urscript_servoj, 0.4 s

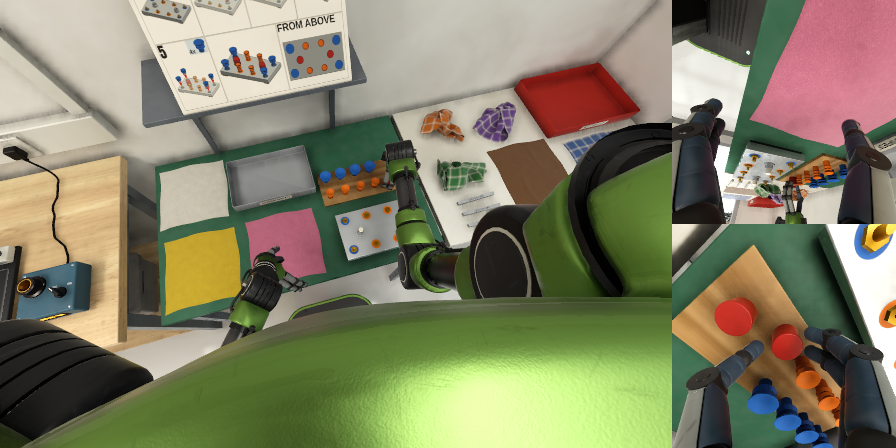R joints 13 7 80 -13 -52 -158, 545 -342 843, -5 3 -100, -87 49 6, 44, tips 0 -31 146, 12 30 147, -12 30 147. L joints -36 -35 119 -30 -50 -104, 301 83 882, 12 -32 -94, 94 35 0, 126, tips 0 75 145, 12 -74 147, -12 -74 147. Torso joints 750. Base. Head -15 69. Camera 86 -15 1730, 35 -9 -93, -26 -97 0
servoj([0.2204, 0.1261, 1.3945, -0.2190, -0.9138, -2.7663]) # right
rq_move(166) # right
set_thumb([0.000, -0.031, 0.146]) # right
set_index([0.012, 0.030, 0.147]) # right
set_middle([-0.012, 0.030, 0.147]) # right
servoj([-0.6235, -0.6038, 2.0789, -0.5312, -0.8686, -1.8145]) # left
rq_move(0) # left
set_thumb([0.000, 0.075, 0.145]) # left
set_index([0.012, -0.074, 0.147]) # left
set_middle([-0.012, -0.074, 0.147]) # left
set_torso([0.750])
set_base([0.000, 0.000, 0.0000])
set_head([-0.2602, 1.1993])

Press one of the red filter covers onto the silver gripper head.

servoj([0.2200, 0.1271, 1.3799, -0.2215, -0.8993, -2.7620]) # right
rq_move(178) # right
set_thumb([0.000, -0.026, 0.146]) # right
set_index([0.012, 0.026, 0.147]) # right
set_middle([-0.012, 0.026, 0.147]) # right
set_base([0.000, 0.000, -0.0007])
